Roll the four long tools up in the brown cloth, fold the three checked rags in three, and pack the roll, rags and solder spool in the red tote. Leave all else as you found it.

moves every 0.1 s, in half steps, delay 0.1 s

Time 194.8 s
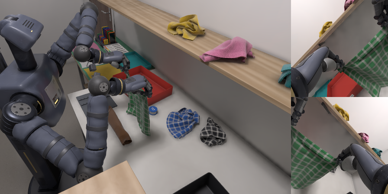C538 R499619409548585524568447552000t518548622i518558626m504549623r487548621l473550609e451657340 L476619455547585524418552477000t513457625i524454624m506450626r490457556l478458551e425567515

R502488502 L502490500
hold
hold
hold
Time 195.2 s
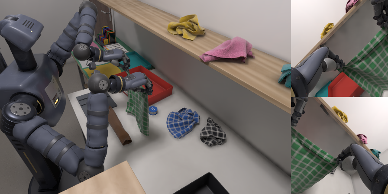C538 R499617409548584525567446551000t518547622i518558626m504549623r487548621l473550609e452656341 L476617455549584524419554477000t513457625i524454624m506450626r490457556l478458551e424566515

L498500500
hold
hold
hold
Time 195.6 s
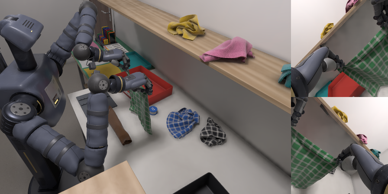C538 R499617409548584525567446551000t518547622i518558626m504549623r487548621l473550609e452656341 L476617455549584524419554477000t513457625i524454624m506450626r490457556l478458551e424566515

R480502490 L480502492
R459504477 L460504481e482474471
R450504471 L448504473e471460457
R456504472 L454502472e480472461
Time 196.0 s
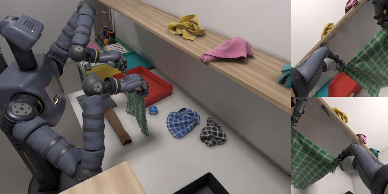C538 R494618406549584525567446551000t518547622i518558626m504549623r487548621l473550609e450657338 L471618453549584524419554477000t513457625i524454624m506450626r490457556l478458551e423564512

R504504497500500500500 L504504497e501498494
R560504525 L560506527e511520526
R589506542 L590508544e516528540
R583512539 L583512539
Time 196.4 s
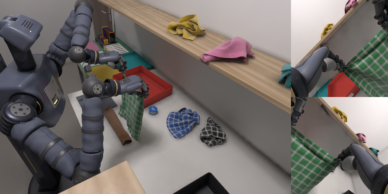C538 R498619407548584525567446551000t518547622i518558626m504549623r487548621l473550609e449658338 L475619454548584524419554477000t513457625i524454624m506450626r490457556l478458551e421562510

R526532507498500502500 L526530507498500502500
R467556476497500505500 L467556476497500505500
R442572464496502509500 L442572464496500509500e528510462
R443580470495502515500 L445578470494500513500e530514464
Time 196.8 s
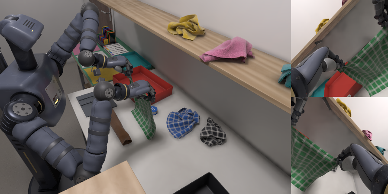C538 R501628407546586523569450552000t518548622i518558626m504549623r487548621l473550609e448661339 L477628454546586523417550476000t513457625i524454624m506450626r490457556l478458551e426567512

R458580481491500518500 L458580481493500518500e533524471
R471574489491498516500 L469576487491500518500e533528480
R480564492493500516500 L478564492491500516500
R486550492494500513500 L486550492494500511500
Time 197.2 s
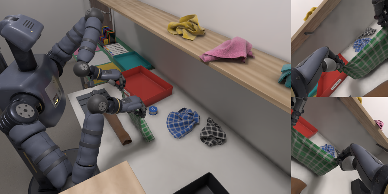C538 R492645403535592518574461555000t518548621i518558626m504549623r487548621l473550609e438669332 L468645449535592517412538473000t513457625i524454624m506450626r490457556l478458551e433572505

R493526495495500507500 L493528497497500507500
R498508500
hold
L500498500
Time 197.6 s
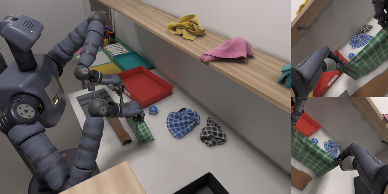C538 R490651402531594515576466555000t518548621i518558626m504549623r487548621l473550609e435671330 L467650449531594516410534473000t513457625i524454624m506449626r490457556l478458551e437575504

hold
hold
hold
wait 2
R504488501502500498500 L504488499
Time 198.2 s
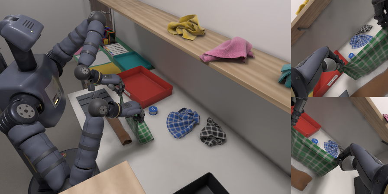C538 R490650402531594515576466555000t518548621i518558626m504549623r487548621l473550609e435671330 L467650449531594516410534473000t513457625i524454624m506449626r490457556l478458551e437575505

R509476502 L508474500501500496500
R513462504503500495500 L515462505503500493500
R519452505504500491500 L520454507504500491500
R526444507504500489500 L524446508504500491500e476476511
